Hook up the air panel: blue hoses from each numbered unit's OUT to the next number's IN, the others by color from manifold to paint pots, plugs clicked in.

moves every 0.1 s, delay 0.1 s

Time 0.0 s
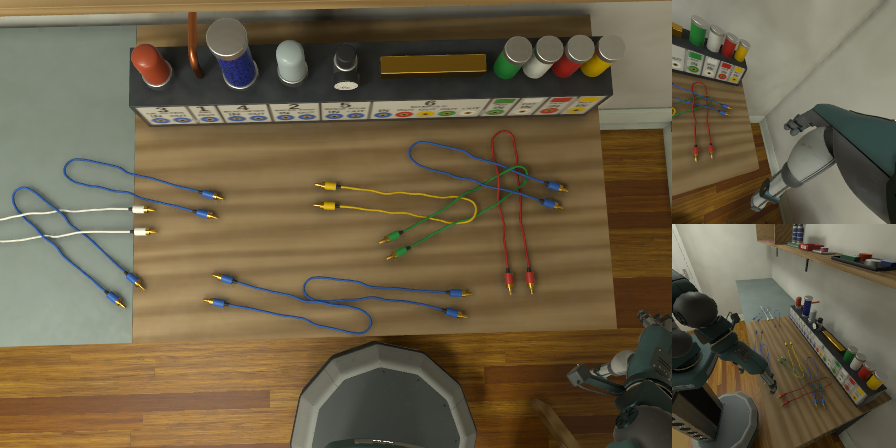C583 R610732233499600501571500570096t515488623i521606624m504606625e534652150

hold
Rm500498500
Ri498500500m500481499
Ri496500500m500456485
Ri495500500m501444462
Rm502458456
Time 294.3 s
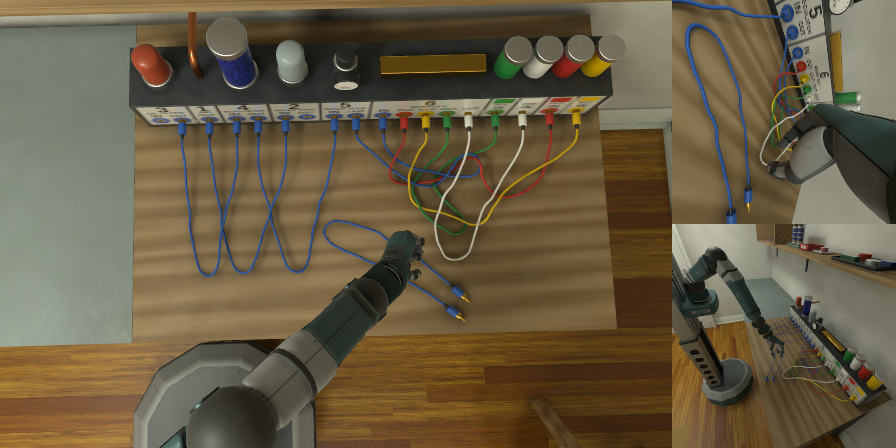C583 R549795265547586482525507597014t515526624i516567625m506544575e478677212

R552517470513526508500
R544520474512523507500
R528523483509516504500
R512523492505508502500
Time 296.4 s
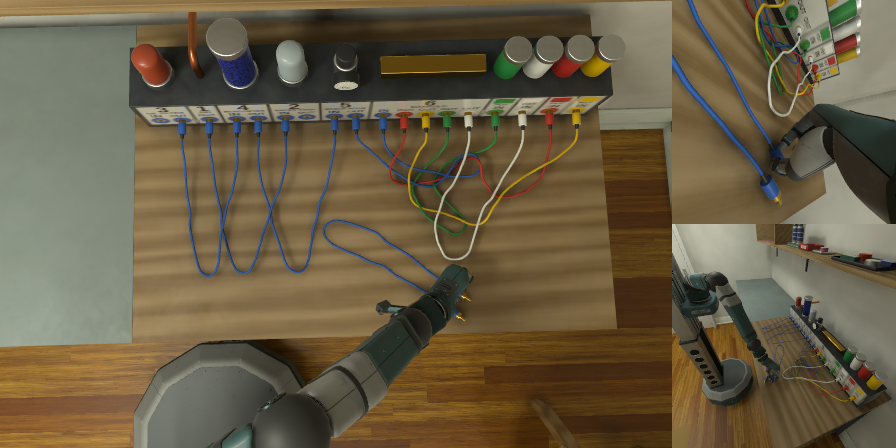C583 R567815255544588483546494589005t514533624i516561625m506544573e490697209

R496504499491483476500t502496501
R497504499493487479500t501503501i500496500
R498503500496492487500
Rt501506500i501495500
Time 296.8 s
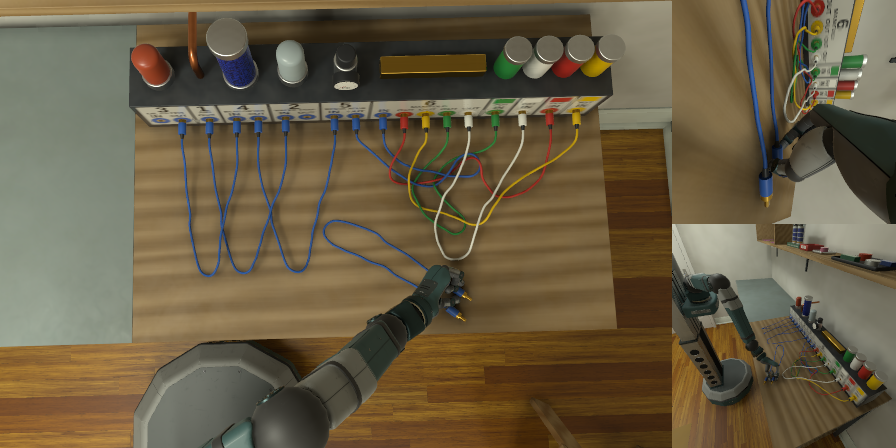C583 R566815255571569486524494597007t514531625i515563626m506544574e490700210

Rt501504499
Rt502510497i501491497m500499498
Rt503516494i503485494m500500497
Rt502514495i502487495m500500497
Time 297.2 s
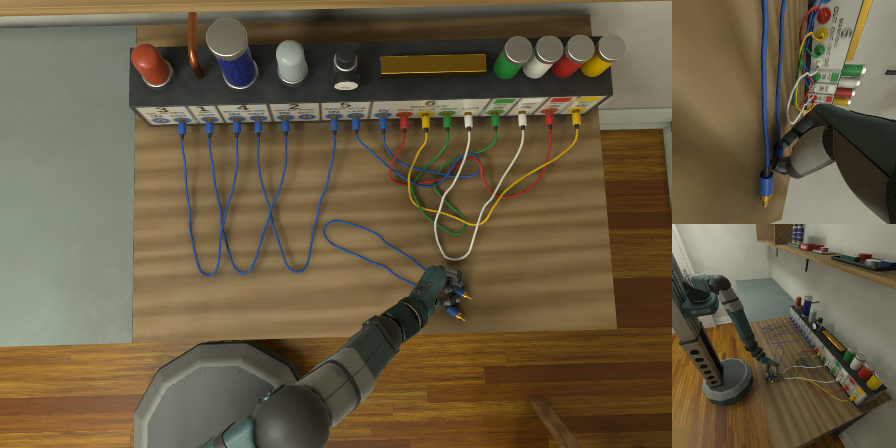C583 R566815255573567487522495597004t514533625i515561626m506544573e490701210

Rt502509497i501493498m500500497
R499500500m500500497
Rm500500497
Rm500500497
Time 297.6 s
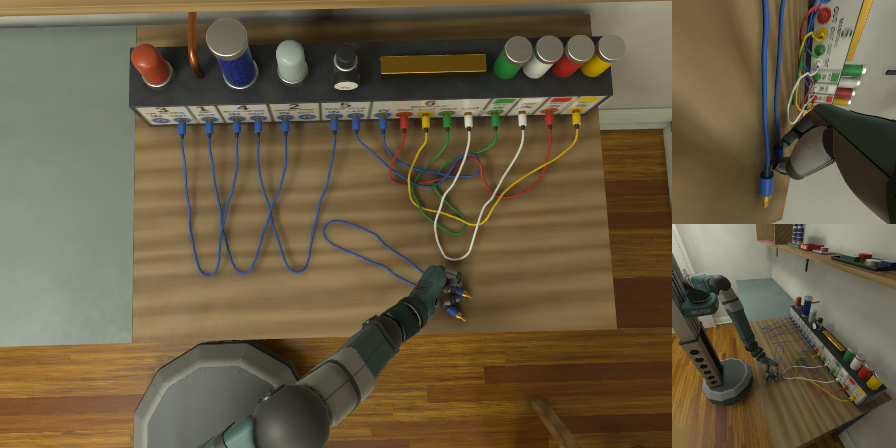C583 R566816255573567487522495597003t514534624i516561625m506544569e490701210

R500498501i501492497m500500497
R499487501498499499500t503510497i501491497m500500497
R494475503496497499500m500500497
R478468509493493499500m500500497
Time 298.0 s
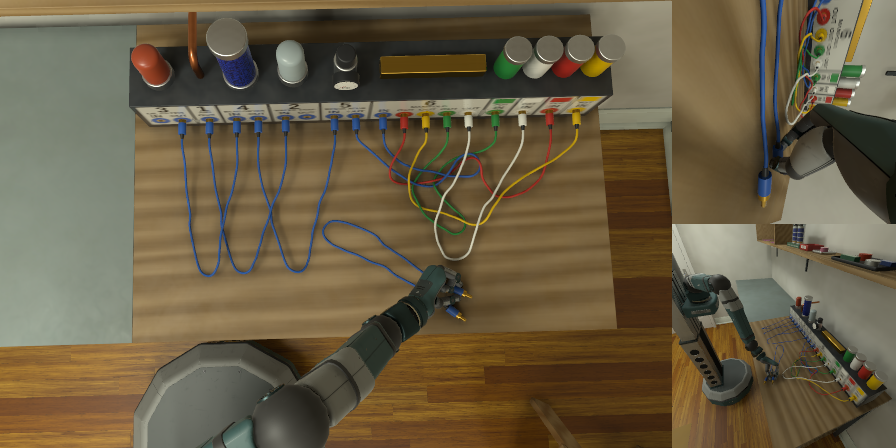C583 R566812255574566487521496598004t514534624i516560625m507544566e489696210

R460469516490488499500
R447475521489485499500t502512497i502490497m500501498
R442481524489483498500t502514496i502488496m500501499
R440483524489482498500t502516495i502486495
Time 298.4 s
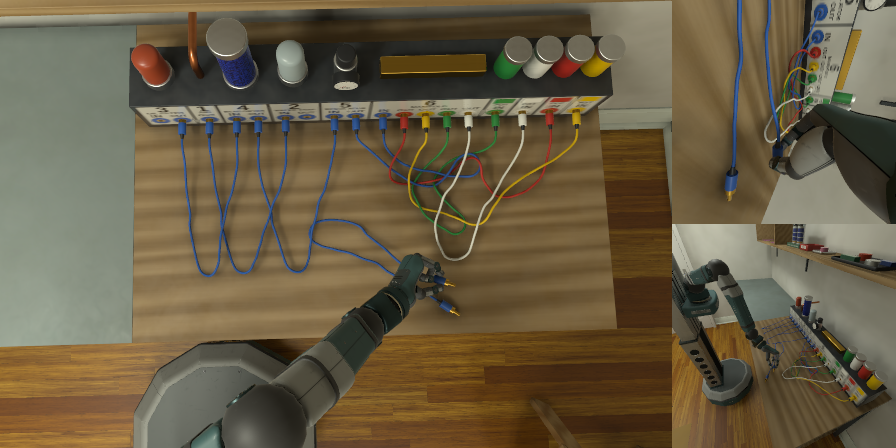C583 R549801262577564491504509600004t515534624i516560625m507545563e479681214

R440484525489482498500t502518494i502484494
R439484525490481497500t503520493i503482493
R438486525490480497500t504522492i504480492
R438487525490480497500
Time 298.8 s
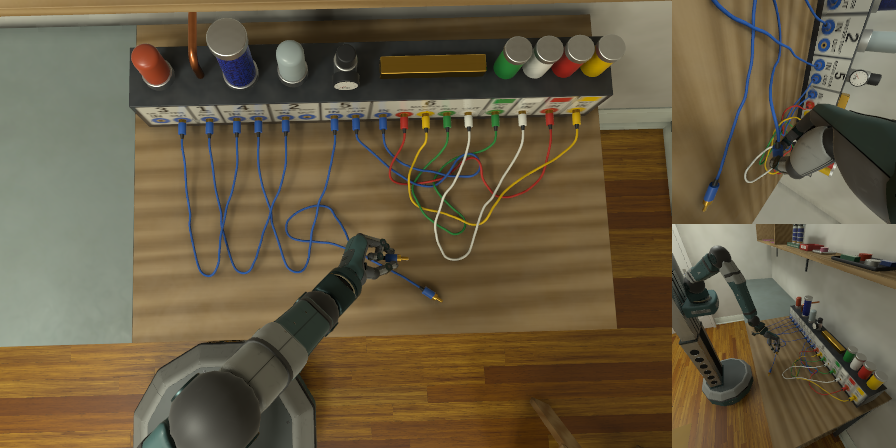C583 R524794273580560503479524595003t514535624i516560625m507545562e466670219

R438489525490479496500
R438492525491479496500
R438494526491479496500
R438496526491478496500
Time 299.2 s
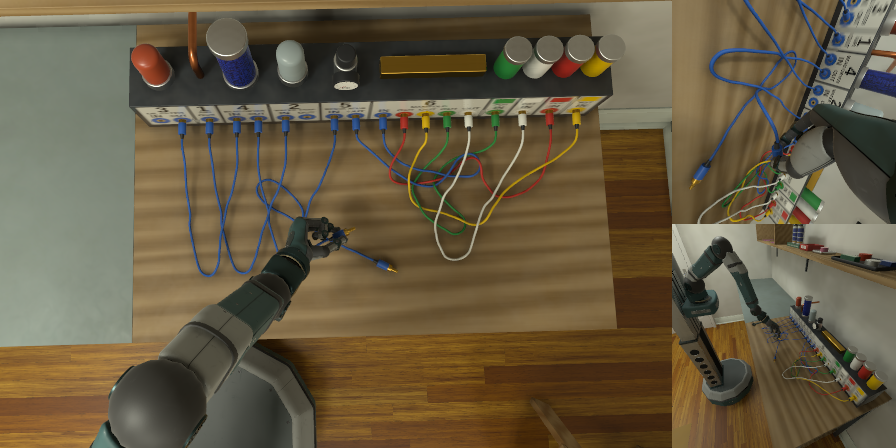C583 R499790283580556519454539580002t513535624i519560625m507545562e453664223

R437498525491478495500
R437501525492478495500
R437503525493478495500t507521492
R438506525493478495500
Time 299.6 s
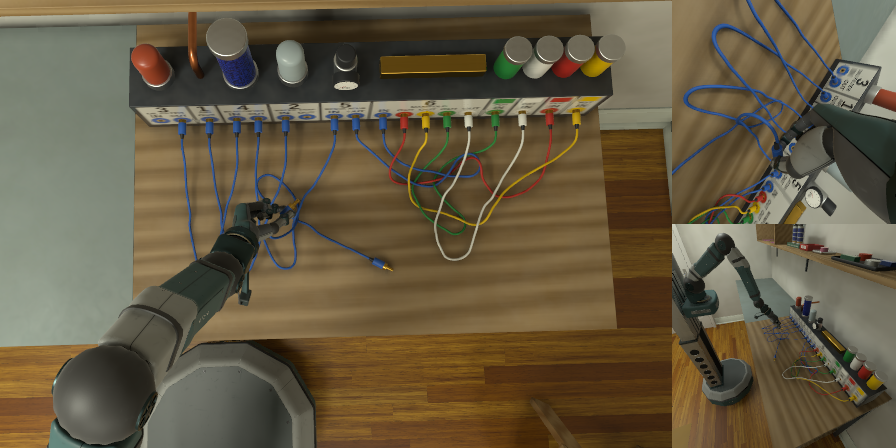C583 R474789294576554537436551557002t513535624i519560625m507545562e440663227

R438508525493478494500
R438509525494478494500
R438511525494478494500
R438511524494478494500
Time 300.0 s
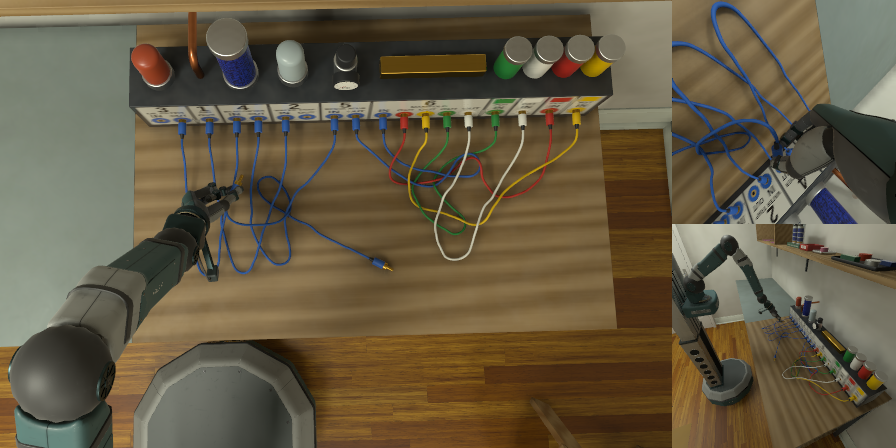C583 R449792305566552555427562529002t513535624i519560625m507545562e428667232

R439511524494479494500t508521492
R440512525495480494500
R444514526496481494500
R458517528497486496500
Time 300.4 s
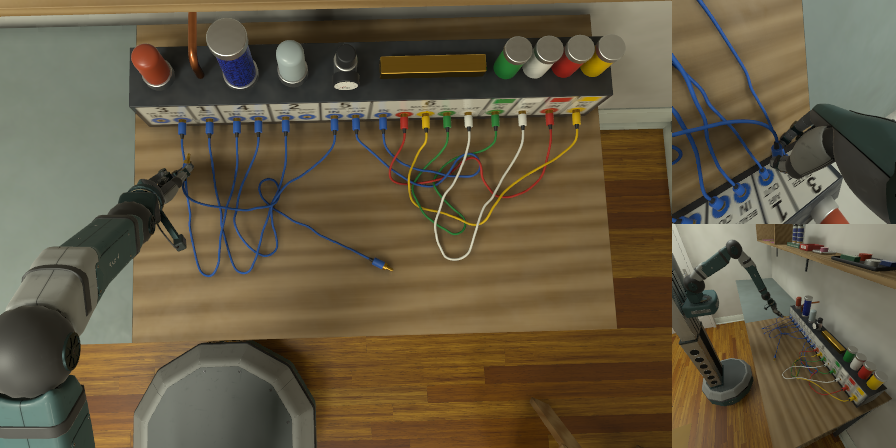C583 R424797316552552568428570502002t514535624i519560625m507545562e416674237

R474520529498491497500
R488519526
R495516520499498499500
R497509511t508522491
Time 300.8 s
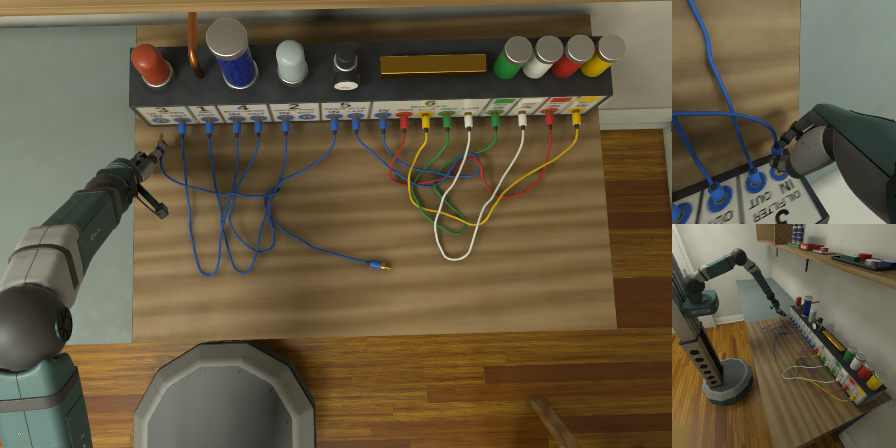C583 R415805327546552572431572492002t514535624i519560625m507545562e413685243

hold
Rt508515495i499486495
R500499500t504509497i498492497
hold
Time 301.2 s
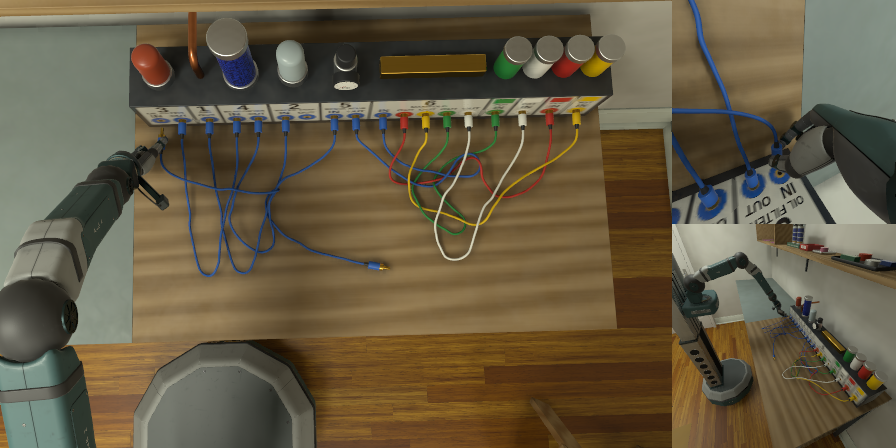C583 R414807329545552572432573491003t518535624i517560625m507545562e413686243

Ri500492498
Rt500510497
hold
hold
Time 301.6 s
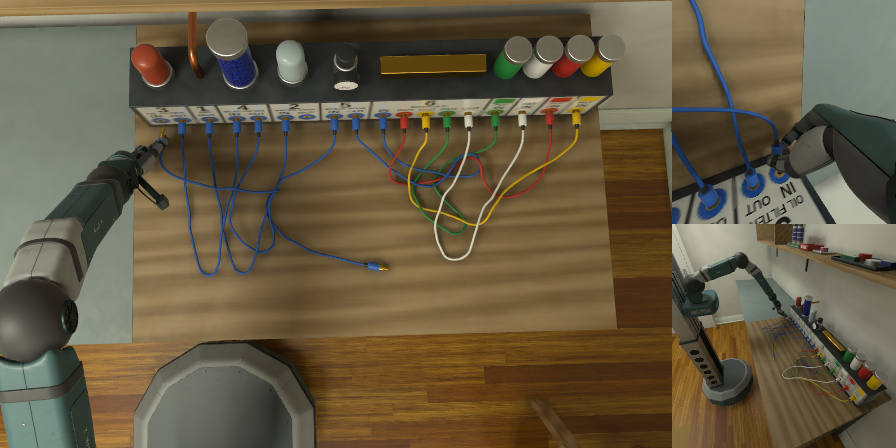C583 R414807329545552572432573491003t518534624i515561625m507545562e413686243

R498501503
R496502508
R495501510499499500500
R498500509498499499500
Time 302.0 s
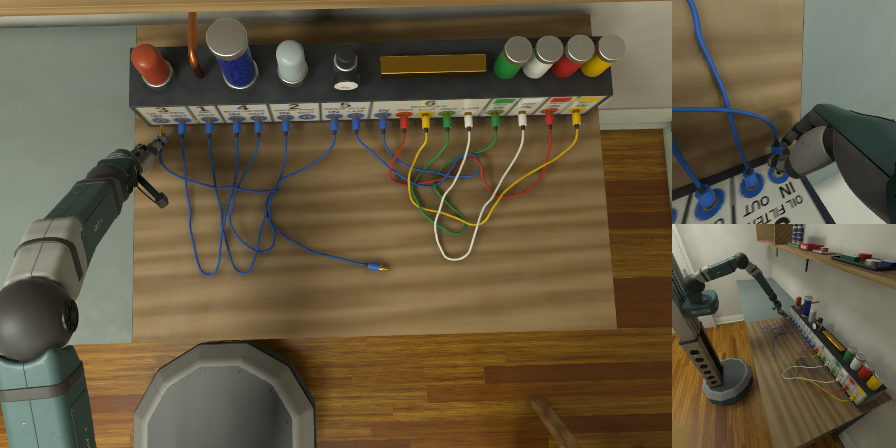C583 R413807331545552572432572491003t517534624i515561625m507545562e412688244

R500499507496497498500
R502498505493494496500t500509497i501491497
R502496503490492495500
R503496503489491494500t499510497i501489497
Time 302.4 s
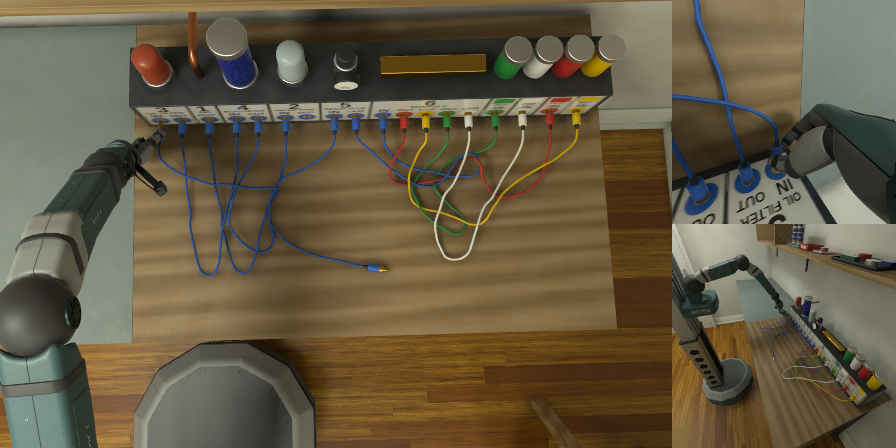C583 R413807334543556571436574481003t517534624i515561625m507545562e413690244

R503497503491492496500t499513496i502488496
R503498504t499515495i502485495
R502499506t499517494i503483493
R501499507t499518493i503481492
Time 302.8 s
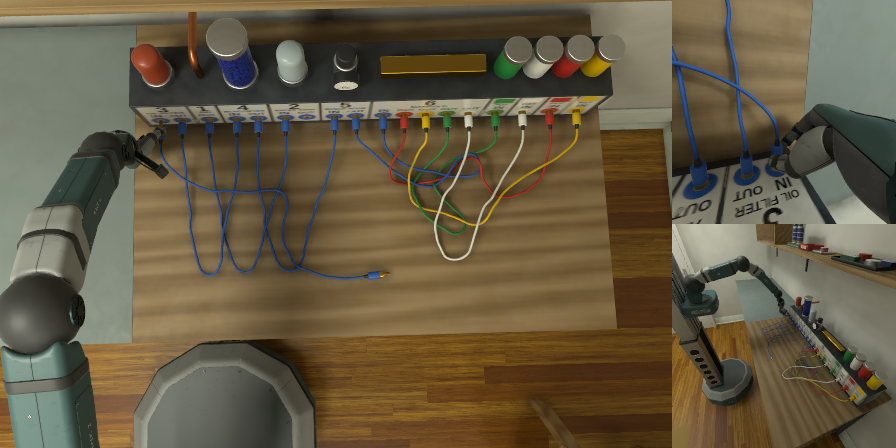C583 R414806334540561568442575468003t517535624i515561625m507545562e413692245

R501499507t500520492i504479491
R500500508t499520492i504479492
hold
R501500505501500500500i503479492
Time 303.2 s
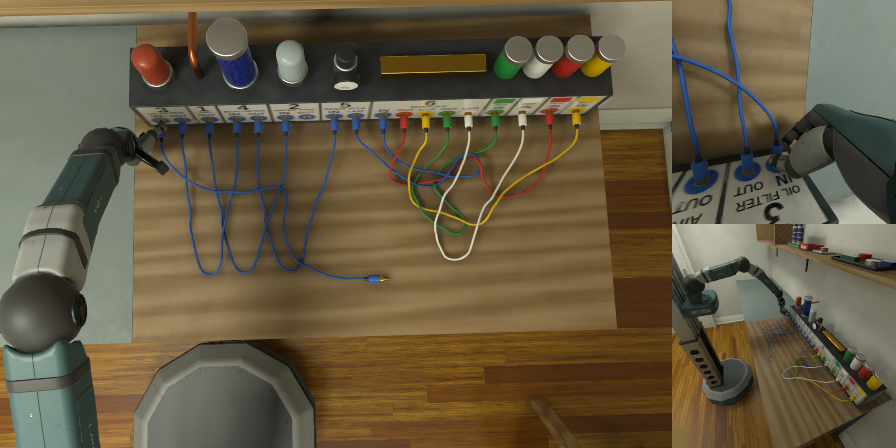C583 R414806335540561568442574468002t518536624i517561625m507545562e413693245

hold
hold
Rt498518493i501478491
hold
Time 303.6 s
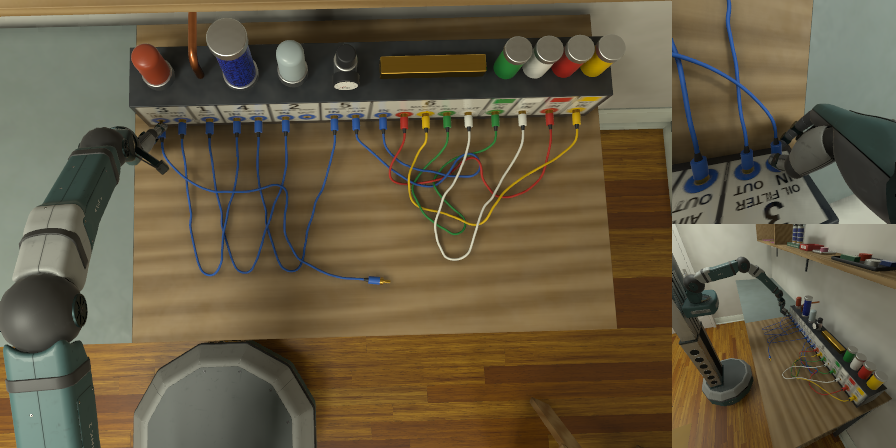C583 R414805336540561568442575468002t518537623i518561626m507545562e413693245

hold
R500500505
hold
Rt498514495i503482493
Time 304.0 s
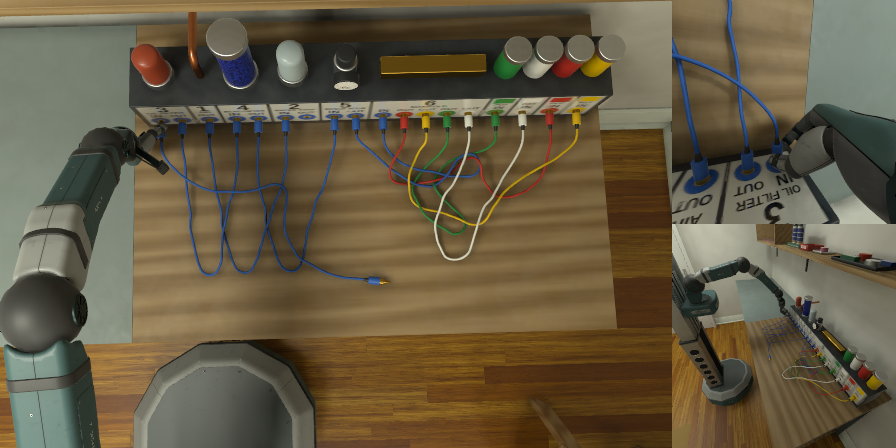C583 R414806336540561568442575468001t517537623i515561625m507545562e413693245

R500499504t499505498i501493498
R500499502t500499500i500501500
R500500497503502501500t500497500i500503500
R500502491506504502500t500499500i500500499
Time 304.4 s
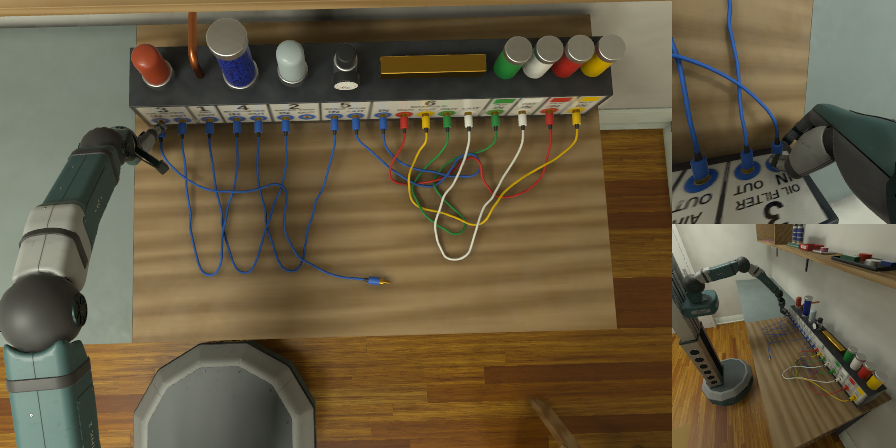C583 R414805336540560569441575468003t518536623i515563626m507545562e413692245

R499503484509507504500i500499500
R499504480510509506500t500501500
R499503485508507505500
Rt499500500i500499500m500500501
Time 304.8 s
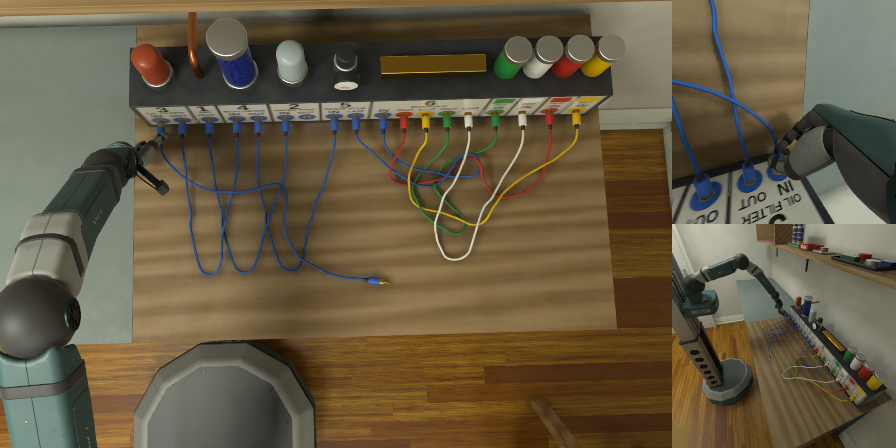C583 R414807329544554571434574484005t518534624i515563626m507545562e413687243

R500499499t499498501m500500502
R501500500t498497501m500499507
Rm500499505
Rt499498500m500499507
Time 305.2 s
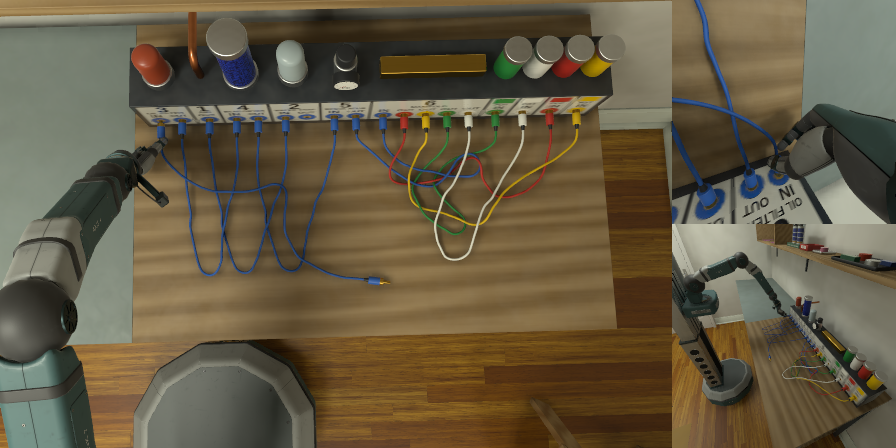C583 R414807329544554572434574486006t516533624i515563626m507544567e413686243

Rm500500505
Rt499499500m499500505
R500500499
hold
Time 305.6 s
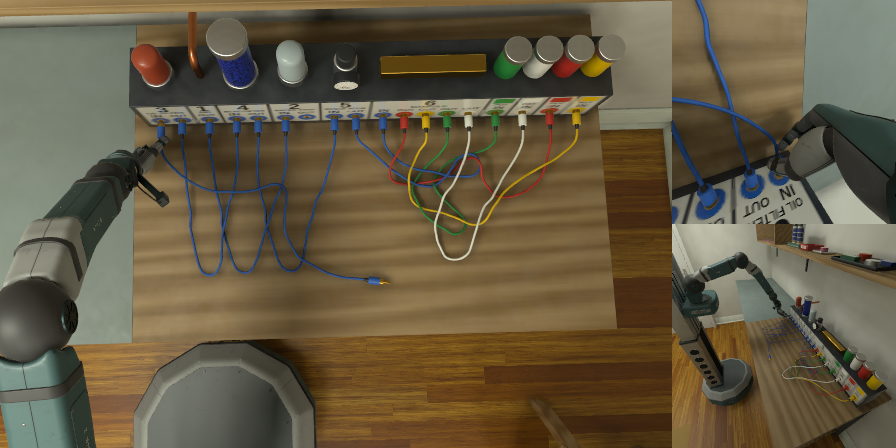C583 R414807329544554572434574486007t515531624i515563625m506544573e413686243

Rm500500501
R500500500500500500500
Rt500505500i501495500
R500501500
R500502500t500505500i500495500
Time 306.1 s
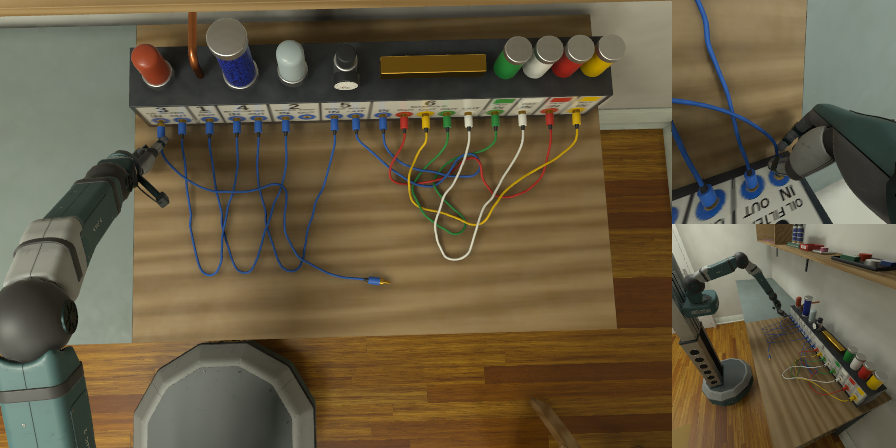C583 R414807329544554572434574486002t515534625i516559626m506544574e413686243

R500501501t500505500i500495500
Rt500505500i500495500
R500498502t500499500i501494500
R500498505t500503499i501496499
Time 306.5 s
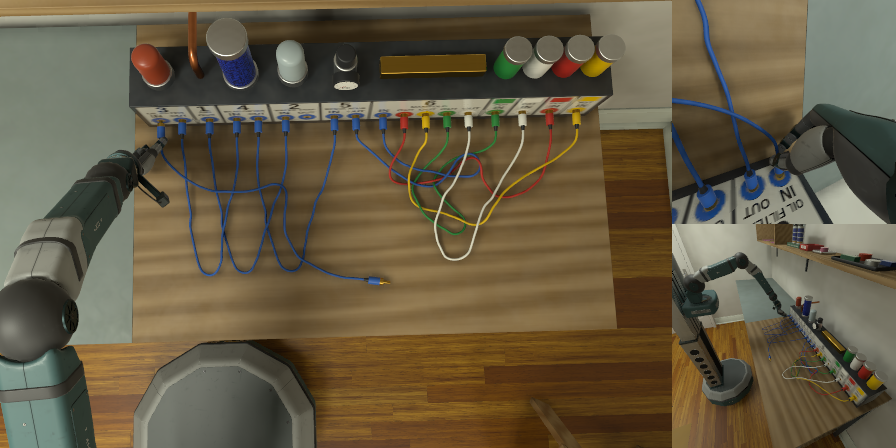C583 R414807329544554572434574486000t516537625i516556626m506544574e413687243

R500496510t500510497i501490497m500500499
R500496513t501517495i503485494m500500497
R500495516t500519494i503484493
R500495519m500500497
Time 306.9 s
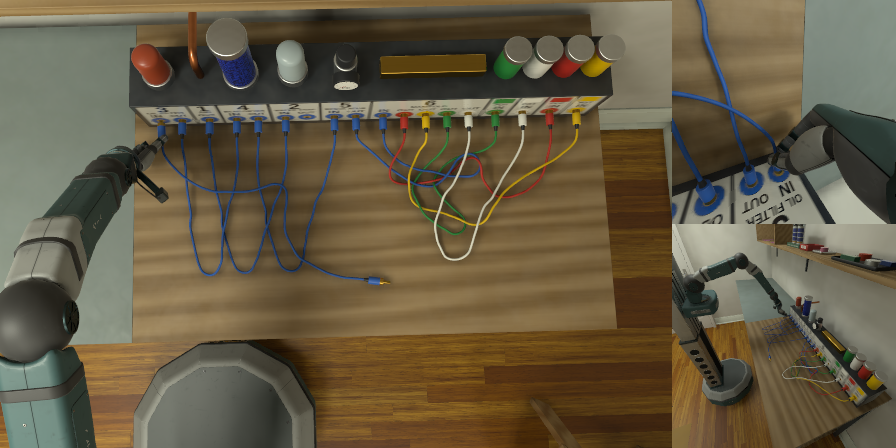C583 R414806331545554571434573485000t519537625i518553626m506544572e413688244

R501495521m500500497
R501496521t497518494i501483493m500500497
R501497520
R501497515m500500497
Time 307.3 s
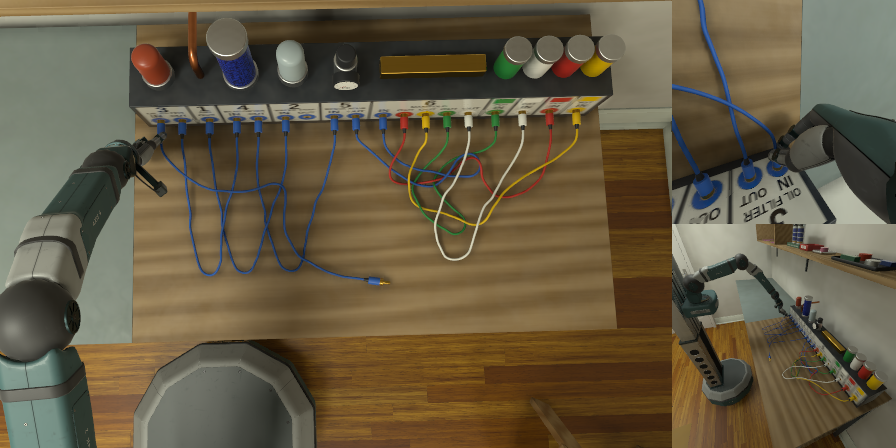C583 R414805333545555571434573485000t522542624i522559628m506544568e413689244

hold
hold
R501499506t494511496i496479492m500500499
R499500498502499500500t493501498i495488495m500500502
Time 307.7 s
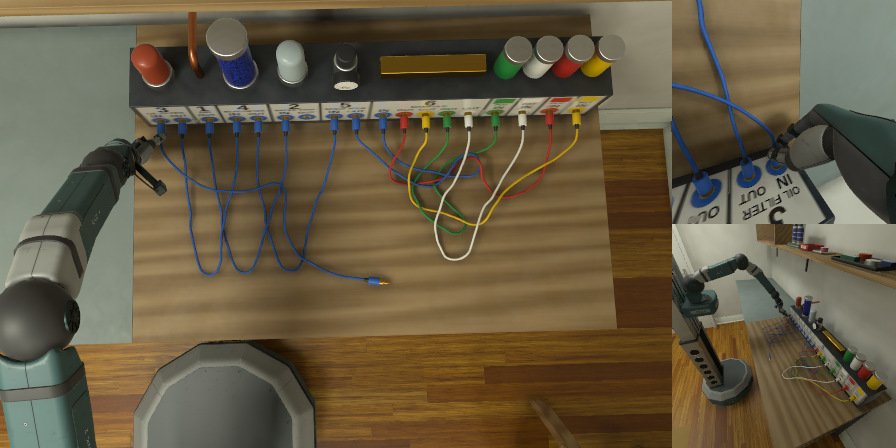C583 R414805332545555571434573485000t521543624i520559628m506544566e413688244

R498499495t494490500i496500497m500500506
R497495493502499500500t497487500i500509498m500498505
R492488487502500501500t497486501i499511499m500498504
R492483481502502502500t499494500i499507500m500500502
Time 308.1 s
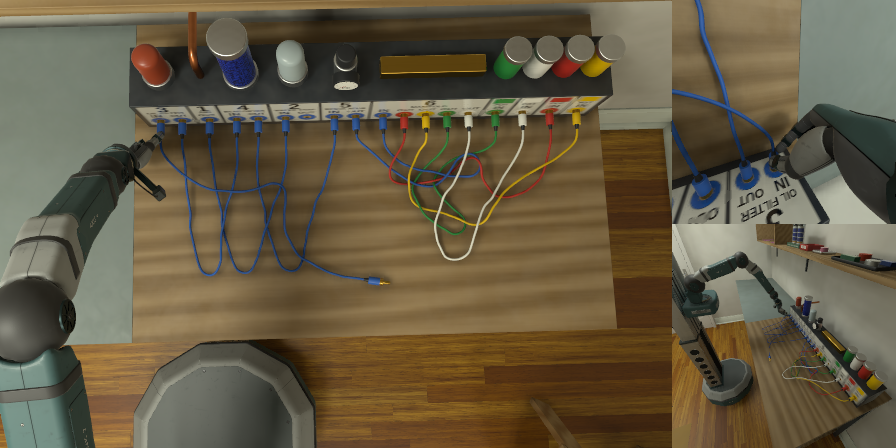C583 R412803329544553572433573486008t515530624i516564625m506542572e412684242

R508479475503509505500t500499500i499501500m500501502
R528479469505516507500
R544481467506520509500m500501502
R551484468506522509500
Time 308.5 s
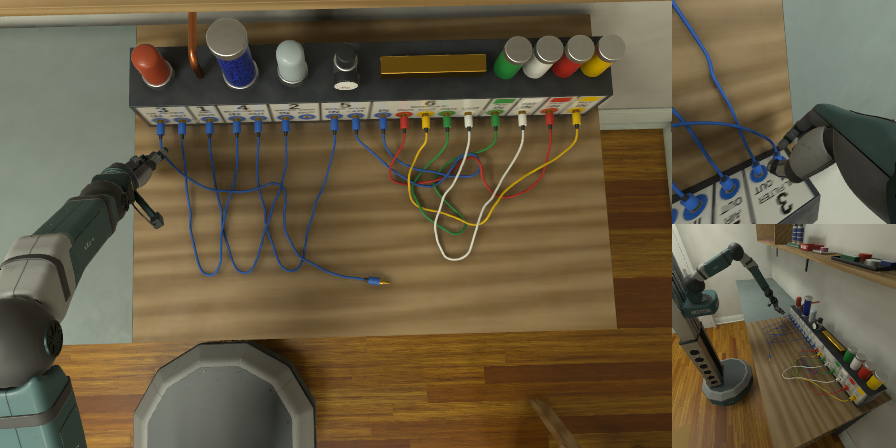C583 R421794317552553567426567504010t515529624i515565625m506543573e416671236

R554487470507523509500
R555488470507523509500
R556490470507524509500
R557491470508524509500
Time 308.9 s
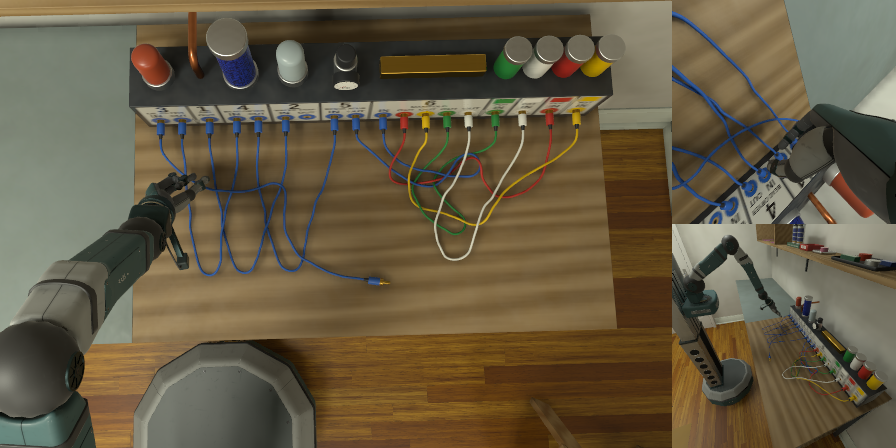C583 R443789304565555552424555536010t515529624i515565625m506544574e427663230

R557494470508524509500
R558497469509525509500
R558501469509525508500
R558504469509524508500
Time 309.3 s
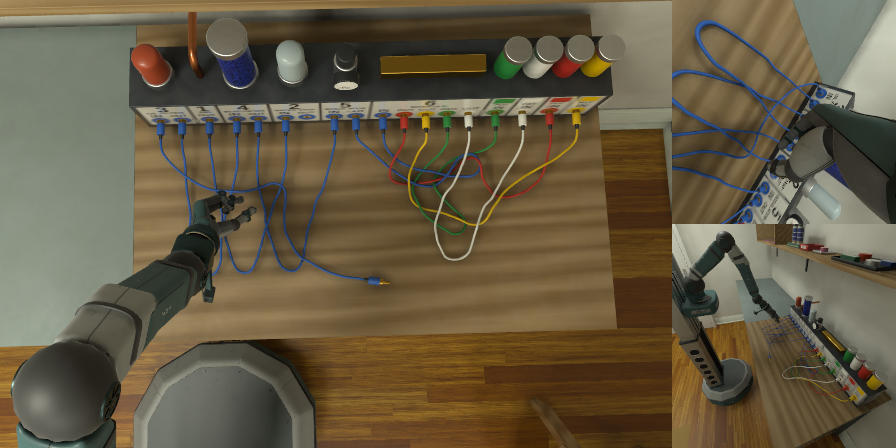C583 R466788291573559535437539567010t515529624i515565625m506544574e439661225

R558507469510524507500
R557509469511524507500
R557512469511524507500
R556514469511523506500
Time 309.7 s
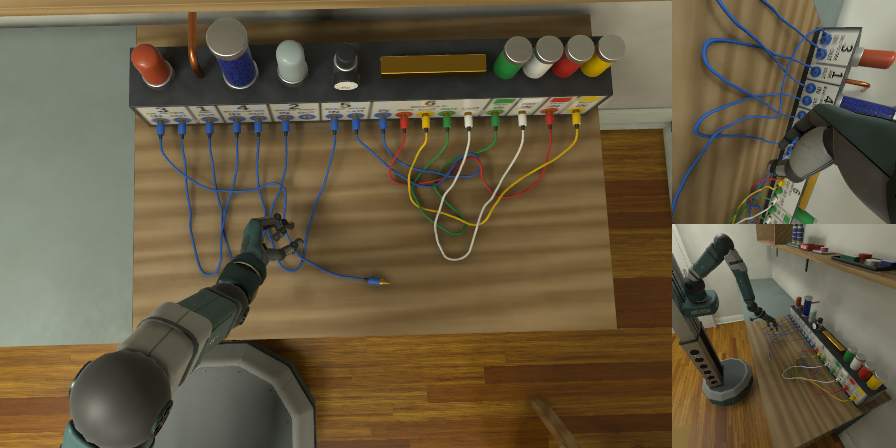C583 R490792278575563518461521590010t515529624i515565625m506544574e452665223

R556515469511523506500
R556515470512522505500
R552518472512521505500
R545522475511518504500
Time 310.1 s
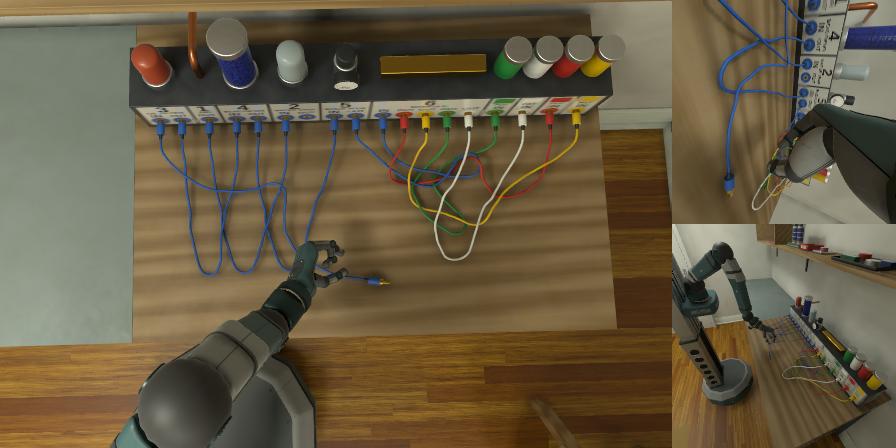C583 R512799265573568505491502600010t515529624i515565625m506544574e467673220

R529524483507512502500
R513523492504505501500
R503515498502502500500
hold
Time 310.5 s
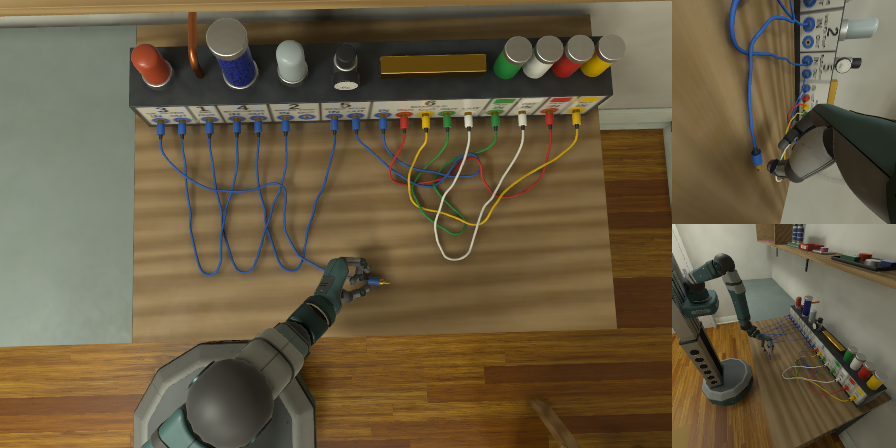C583 R519808261572570502502495600010t515529624i515565625m506544574e474683220

hold
hold
hold
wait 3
R499508500
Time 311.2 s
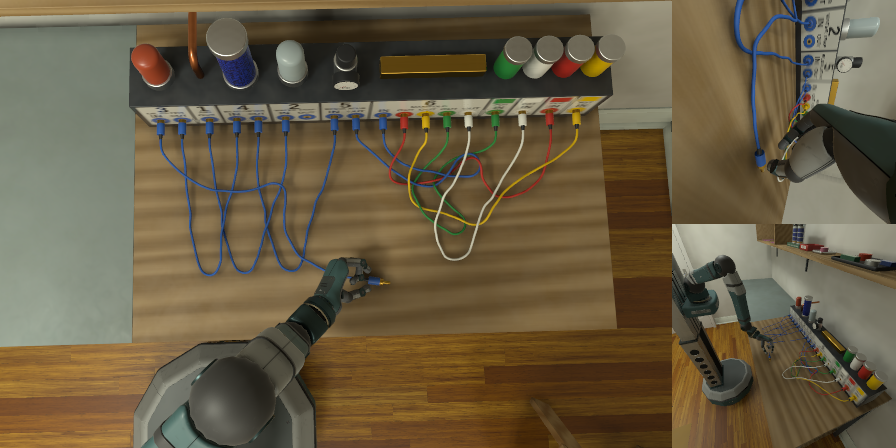C583 R519808261572569502502495600010t515529624i515565625m506544574e474683220

R499516500
R499519501
R500517501
R500510500
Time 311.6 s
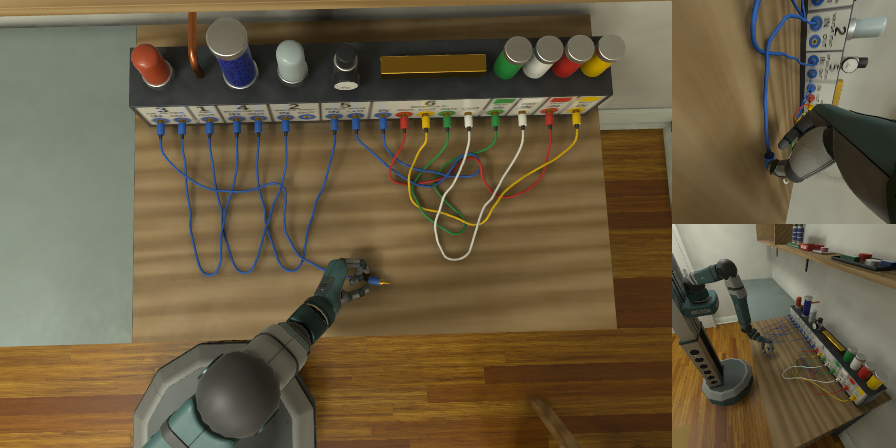C583 R519814261572569502502495600010t515529624i515565625m506544574e476689222

hold
hold
Rt501504500i500496500
hold
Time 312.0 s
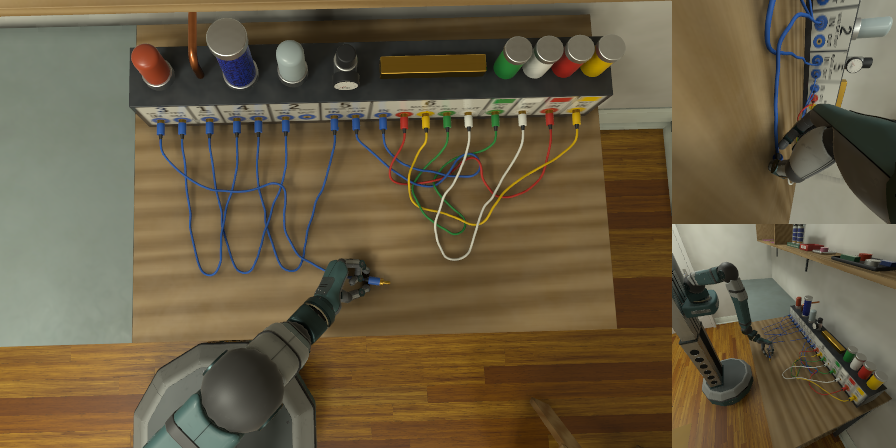C583 R519815261572569502502495600009t514530624i515564625m506544574e476690223

hold
Rt501504500i500496500
Rt501504500
Rt501504500i500496500
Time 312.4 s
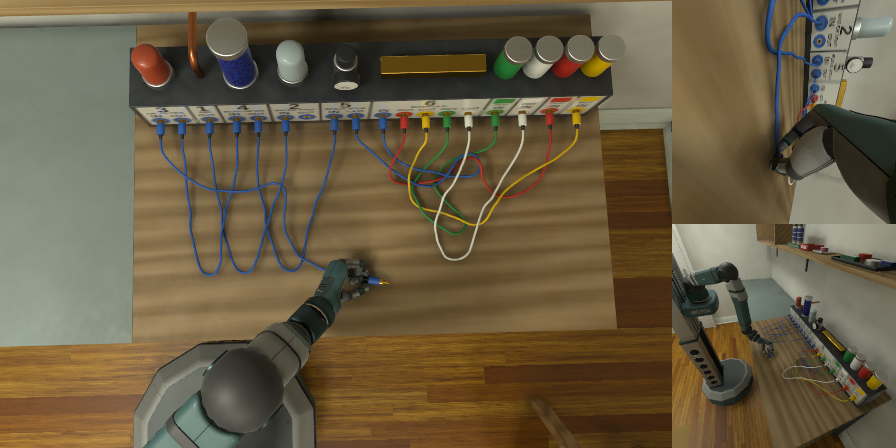C583 R519815261572569502502495600002t514534624i516560625m506544575e476690223

Rt501505500i500496500
Rt501501500i500496500
Rt501503499i500497499m500500499
Rt502508497i501493497m500500497
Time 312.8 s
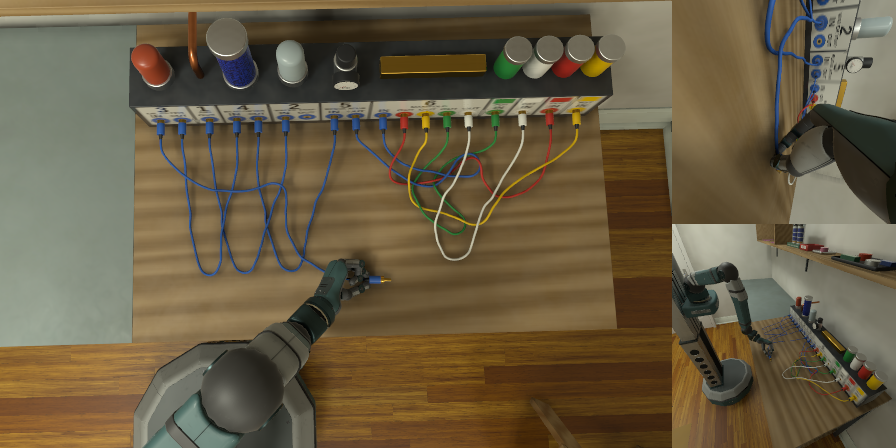C583 R519815261572569502502495600000t514536624i516557626m506544574e476690223

Rt502512496i502490496
Rt502507498i501494498m500500497
Rt502505499i501496499m500500497
Rt501505499m500500497
Rm500500497
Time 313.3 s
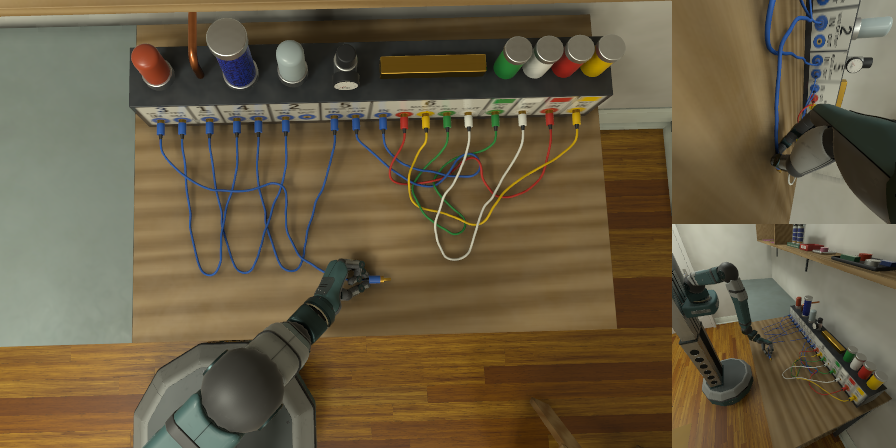C583 R519815261572569502502495600000t514538624i516556625m506544570e476690223

Rm500500497
hold
R500498501t501506498i500495498m500500497
R499488502498498499500
R497476504495495496500
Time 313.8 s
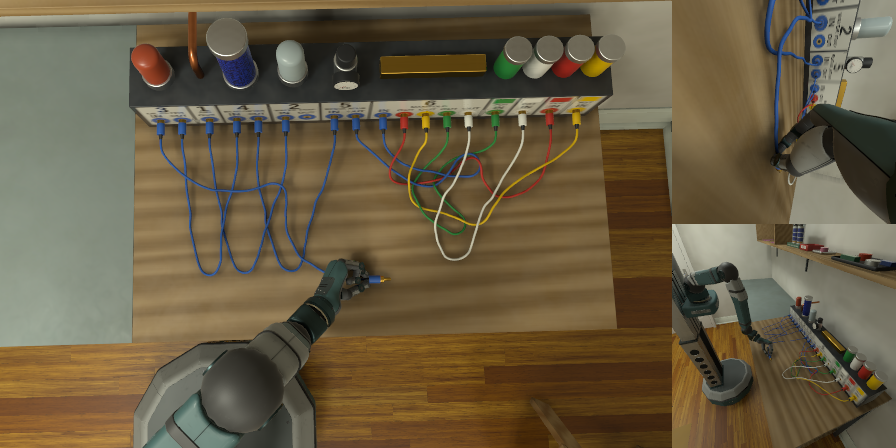C583 R519815261572569502502495600000t514538624i516556625m506544566e475688222

R491469513489488492500
R486469524484481488500
R482474532481477486500
R480480534481475485500t501507498i501493498m500501499
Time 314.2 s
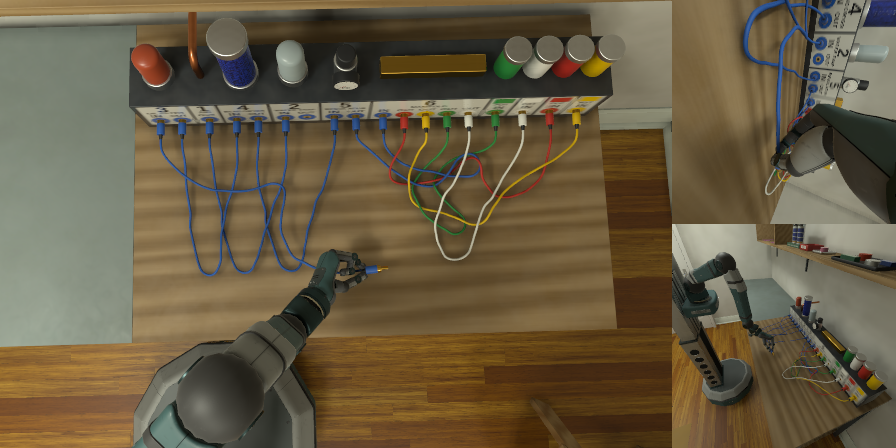C583 R515802268580560507482513597000t514538624i516556625m506544565e467677223

R480485535481475485500t501508497i501492497m500501498
R479487536482474485500t502510497i502490497
R479490536483474484500t502511496i502489496
R479494536484474484500t502513496i502488496m500500499
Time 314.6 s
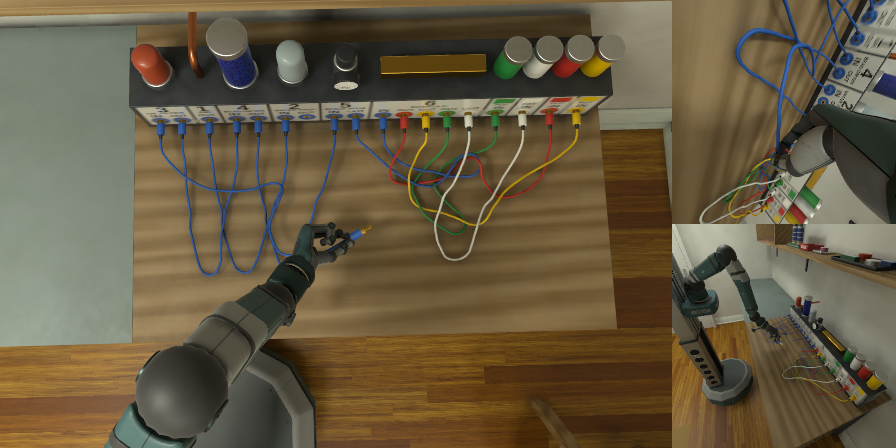C583 R507795283586545523455544578000t515538624i516556625m507545564e459673226

R479498536484474484500i502488495
R479502537484473484500
R479506537485473484500t502514495i502487495
R479509537486473484500
